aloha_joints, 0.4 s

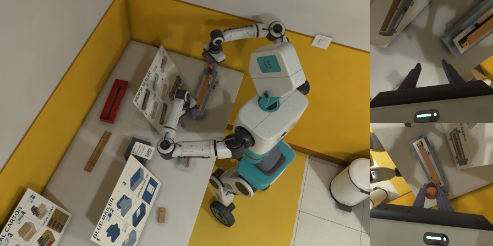R joints 117 22 -109 83 115 -86 154, 497 -97 227, 0 0 -100, 99 -12 0, 29. L joints 74 47 -77 109 -90 93 57, 395 176 77, -15 -11 -98, -7 -99 12, 70. Torso joints 330. Base. Camera -258 925 1788, 33 -37 -87, -69 -72 4
[1.283, 0.819, -1.352, 1.899, -1.569, 1.617, 0.988, 0.55, 2.034, 0.375, -1.894, 1.451, 2.013, -1.494, 2.683, 0.22, 0.330, 0.000, 0.000, 0.000]

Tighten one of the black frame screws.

[1.282, 0.819, -1.352, 1.899, -1.570, 1.617, 0.988, 0.55, 2.016, 0.382, -1.850, 1.446, 1.990, -1.528, 2.294, 0.00, 0.330, 0.000, 0.000, 0.000]
